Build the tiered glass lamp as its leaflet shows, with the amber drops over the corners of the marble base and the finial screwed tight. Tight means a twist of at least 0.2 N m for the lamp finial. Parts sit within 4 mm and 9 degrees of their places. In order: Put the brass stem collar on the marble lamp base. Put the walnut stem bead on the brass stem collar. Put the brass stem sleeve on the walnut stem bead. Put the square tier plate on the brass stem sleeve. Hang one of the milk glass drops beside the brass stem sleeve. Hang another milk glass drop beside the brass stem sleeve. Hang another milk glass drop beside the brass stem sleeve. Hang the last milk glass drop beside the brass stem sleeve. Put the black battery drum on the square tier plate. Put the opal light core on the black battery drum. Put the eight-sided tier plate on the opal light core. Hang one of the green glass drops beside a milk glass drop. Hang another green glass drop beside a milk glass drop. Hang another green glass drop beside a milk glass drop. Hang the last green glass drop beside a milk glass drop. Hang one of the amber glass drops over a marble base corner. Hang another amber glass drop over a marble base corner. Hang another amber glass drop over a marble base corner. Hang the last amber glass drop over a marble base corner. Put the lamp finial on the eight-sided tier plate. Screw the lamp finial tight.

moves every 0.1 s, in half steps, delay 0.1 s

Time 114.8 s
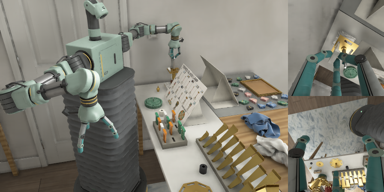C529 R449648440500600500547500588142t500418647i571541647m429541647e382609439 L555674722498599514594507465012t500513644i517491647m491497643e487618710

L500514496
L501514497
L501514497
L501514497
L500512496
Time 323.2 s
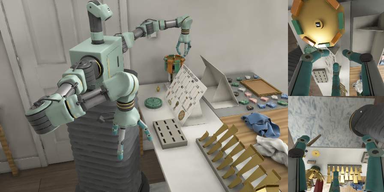C529 R482648431500600500529500596142t500418647i571541647m429541647e416611418 L572658695498600497575504566039t500528647i524486647m476486646e503609692

L493500478496450505500
L493500478497452502500
L493500478497452502500
L493500478495452503500
L493502478495452503500
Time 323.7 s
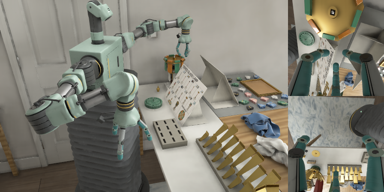C529 R482648431500600500529500596142t500418647i571541647m429541647e416611418 L571658691497600494549507587039t500528647i524486647m476486646e503609692

L493502478494452501500
L493504478494452501500
L492504479494450501500
L491504478494450501500
L491504478496452500500
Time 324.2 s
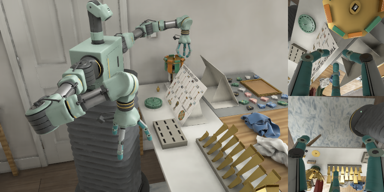C529 R482648431500600500529500596142t500418647i571541647m429541647e416611418 L570658687499599489515511598039t500528647i524486647m476486646e501611693

L493504478494452499500
L493504478494452499500
L493504478494452499500
L492504476494452499500
L492504479494452499500
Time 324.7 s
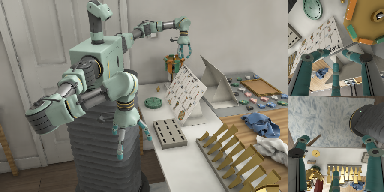C529 R482648431500600500529500596142t500418647i571541647m429541647e416611418 L569659682504599485476515596039t500528647i524486647m476486646e497612695

L492504479494450499500
L492506479494450499500
L492506476493450497500
L493504478493452497500
L492504476495454496500
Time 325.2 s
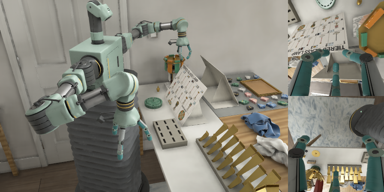C529 R482648431500600500529500596142t500418647i571541647m429541647e416611418 L568660677511598484444520580039t500528647i524486647m476486646e493613697

L493504481496458498500
L492504484496466498500
L495502489496478498500
L497502495499490498500
hold
